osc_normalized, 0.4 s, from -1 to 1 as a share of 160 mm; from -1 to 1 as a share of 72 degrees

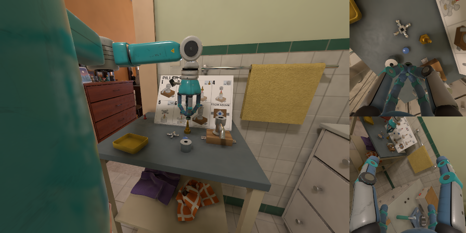R 382 -350 473, 41 82 -40, 91 -41 11, 126, tips 0 -73 123, 72 0 123, 0 72 123, -72 0 123. L 425 399 129, 5 5 -100, 57 82 7, 3, tips 0 8 123, 8 0 123, 0 -8 123, -8 0 123. Head 55 19. Camera 131 76 267, 55 77 -33, 81 -58 0

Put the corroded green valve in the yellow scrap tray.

[0.000, 0.000, 0.000, 0.000, 0.000, 0.000, -1.00, 0.000, 0.000, 0.000, 0.000, 0.000, 0.000, 0.000, 0.000, 0.000, 0.000, 0.000, 0.000, -0.511, 0.285, -0.139, 0.020, -0.052, 0.263, 1.00, 0.000, 0.000, 0.000, 0.000, 0.000, 0.000, 0.000, 0.000, 0.000, 0.000, 0.000, 0.000, 0.000, 0.000]
